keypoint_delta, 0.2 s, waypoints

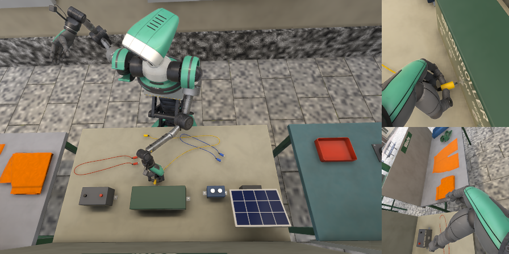R -662 676 725, 7 35 -93, -93 36 7, 96, tips 15 -12 123, 21 106 124, 4 106 125, -13 107 122, -28 104 102. L -256 1181 219, -35 80 -48, -92 -40 0, 2, tips 18 -36 106, 18 -60 108, 6 -45 63, -10 -43 56, -22 -42 51. Base. Camera 1211, -3 90 44, 100 3 0

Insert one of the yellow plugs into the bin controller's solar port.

R500500500 L500499492505502500496499500t501495498i501505498m500499500r500500500l500500500
